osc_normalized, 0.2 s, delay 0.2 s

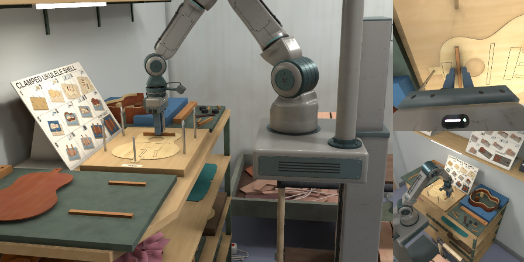R 508 -34 926, 0 1 -100, 0 100 1, 17. Base. Camera 81 1357 1346, 20 -94 -28, -98 -20 -4

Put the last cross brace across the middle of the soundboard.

[-0.185, -0.155, 0.044, -0.002, -0.003, 0.273, 0.69, 0.000, 0.000, 0.000]
